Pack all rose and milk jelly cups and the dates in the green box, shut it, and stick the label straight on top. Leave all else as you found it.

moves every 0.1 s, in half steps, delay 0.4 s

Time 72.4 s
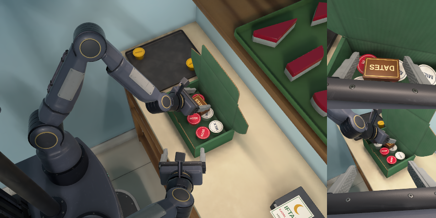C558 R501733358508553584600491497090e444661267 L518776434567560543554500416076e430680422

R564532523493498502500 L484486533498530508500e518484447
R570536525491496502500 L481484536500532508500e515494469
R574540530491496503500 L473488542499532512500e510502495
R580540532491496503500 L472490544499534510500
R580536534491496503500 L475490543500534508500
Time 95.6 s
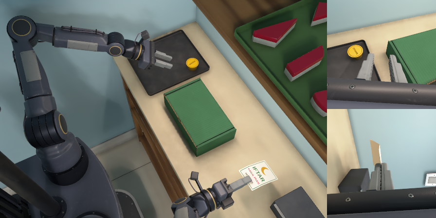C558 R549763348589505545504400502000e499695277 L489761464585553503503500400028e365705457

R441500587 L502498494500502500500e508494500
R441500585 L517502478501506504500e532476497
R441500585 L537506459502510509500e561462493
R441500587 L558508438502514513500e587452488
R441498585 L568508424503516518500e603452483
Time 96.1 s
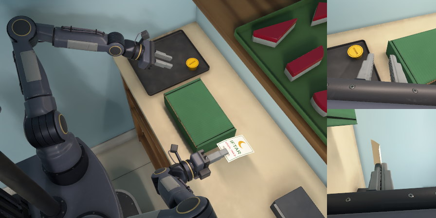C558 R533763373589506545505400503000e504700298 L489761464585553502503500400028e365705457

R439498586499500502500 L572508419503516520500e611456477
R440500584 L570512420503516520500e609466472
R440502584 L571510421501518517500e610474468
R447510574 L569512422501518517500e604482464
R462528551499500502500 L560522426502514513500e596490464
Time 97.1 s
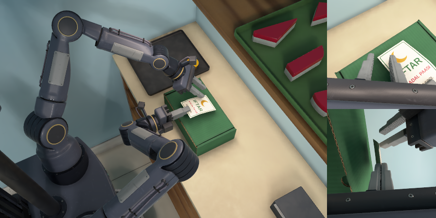C558 R505768416589508544507400504000e494715342 L520769431566573484477500403028e410689445

Le502502501
R501498498
hold
L499508498
L499516498
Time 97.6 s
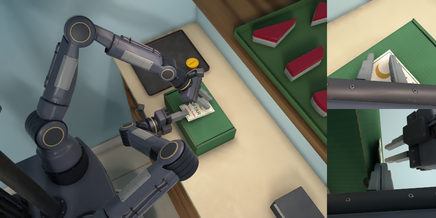C558 R504775416589514544512401506000e494720344 L524774425565574483475500403028e420689440

L499516498
R499498498500500500513 L501512498
R499494498 L501508498
R499492498
R499492498
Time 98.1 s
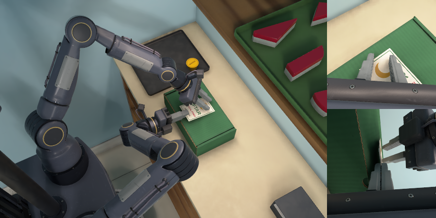C558 R504775416589514544512401506000e494720344 L524777425565574483475500403028e421690441

R499492498
R497492497
R492494493
R474496484 L501506498499500502500
R455496476
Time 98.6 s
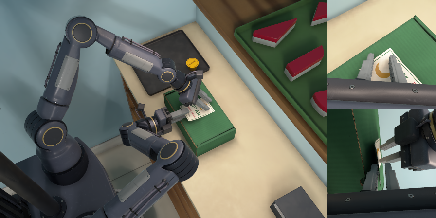C558 R504774416589514544512401506013e494719344 L524777425566574483475500403028e421690441

R449502474499500504500
R457510477498500508500
R474524484496500507500
R492538493496500507500
R508534502498500508500
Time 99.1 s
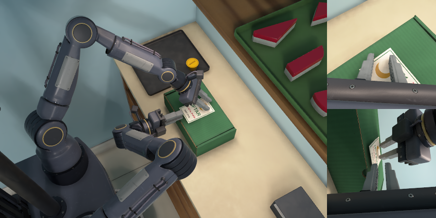C558 R497773413588514544513401507013e493718345 L524777425565574484475500403028e421690441

R513522504498500506500
R510508503
R504502501
hold
hold
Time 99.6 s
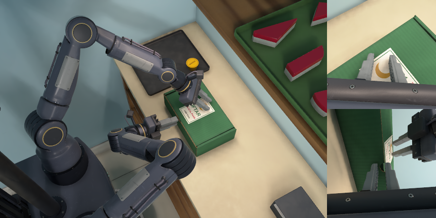C558 R494781411587522544520402509013e493722347 L524777425565574483475500403028e421690441

L482506490
L466504482
L452506473
L448506472
L448506472
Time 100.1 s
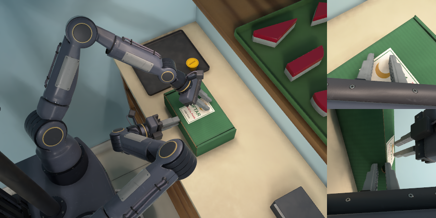C558 R495781411587522544520403510013e493723346 L524777425565574484475500403028e421690441

L448506472
L453506476
L458506479
L473504486
hold
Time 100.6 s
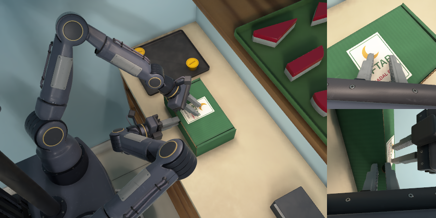C558 R494781411587522544520403510013e493723346 L513777419566573484475501403028e416684438

hold
hold
R481494486 L493484496
R462488472499500502540 L488460499499500502540
R458474452496500507540e488456497 L476438512500500500540
R472464433495500511540e483414480 L462434522500500500540e431476494
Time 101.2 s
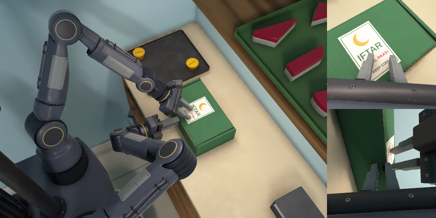C558 R494781411587522544520403510013e493723346 L506778416566574484475501403028e412680436

R490458420492500514540e486392454 L450438535500500500540
R509458415490502518540e506402425 L444444540500500500540
R517458415490502520540 L443448544500500500538
R515460421490500520533 L448452541
R512466433494500515500 L456462535
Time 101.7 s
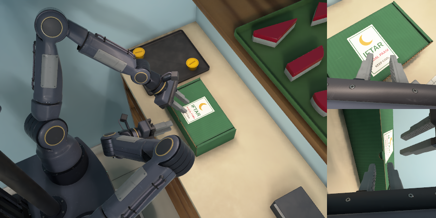C558 R487777402586527544524404512029e491713345 L501767419565574484475500403038e401676435

R506476452495502511500 L468474524
R503486476 L484486512
L495494503
R501500498
hold
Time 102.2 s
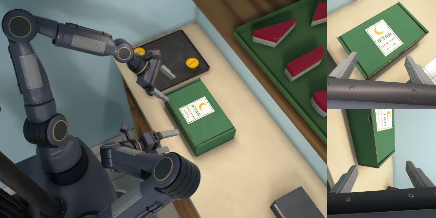C558 R490766381580544541540410520090e493692321 L487754430565574484475500403090e381672431

hold
hold
hold
hold
hold
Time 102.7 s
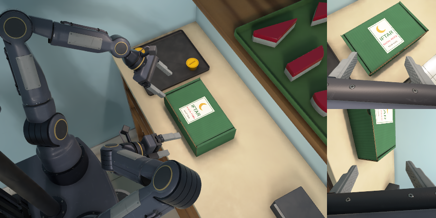C558 R491765378579547540542412521090e493690317 L486752432565574483475500403090e379671430

hold
hold
hold
hold
hold
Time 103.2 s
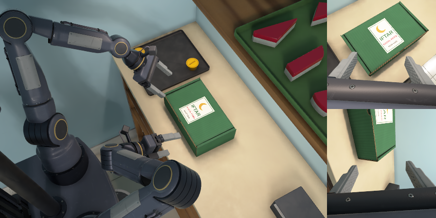C558 R491765378579547539542412521090e493690317 L486752432565574483475500403090e379671430

hold
hold
hold
hold
hold
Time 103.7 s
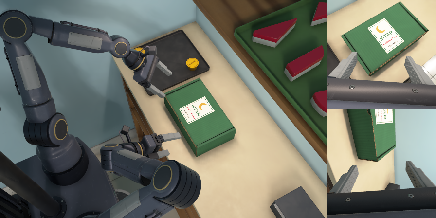C558 R491765378579547539542412521090e493690317 L486752432565574483475500403090e379671430

done
